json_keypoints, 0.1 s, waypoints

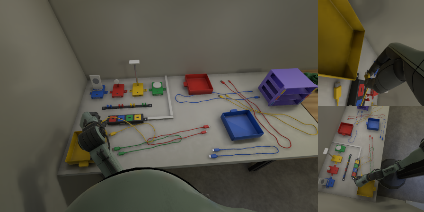R 580 138 72, 53 -41 -74, 65 76 4, 1, tips 19 42 149, 21 70 151, 8 54 76, -14 52 68. Base. Head -17 51. Camera 102 -22 720, 59 -18 -78, -29 -96 0
{"arm": {"points": [516.8, 187.4, 161.3, 573.1, 129.7, 71.7, 586.7, 145.7, 72.6], "thumb": [18.8, 41.9, 148.8], "index": [21.3, 69.9, 150.7], "middle": [8.2, 54.1, 75.7], "ring": [-13.5, 52.0, 67.7]}, "base": [0.0, 0.0, 0.000], "head": [-0.298, 0.899]}

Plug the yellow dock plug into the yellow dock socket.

{"arm": {"points": [515.9, 187.4, 128.9, 579.0, 124.1, 48.2, 592.2, 139.6, 48.9], "thumb": [20.2, 50.5, 146.5], "index": [22.6, 60.7, 147.7], "middle": [8.2, 54.1, 76.7], "ring": [-13.5, 51.7, 67.7]}, "base": [0.7, 0.0, 0.000], "head": [-0.295, 0.898]}
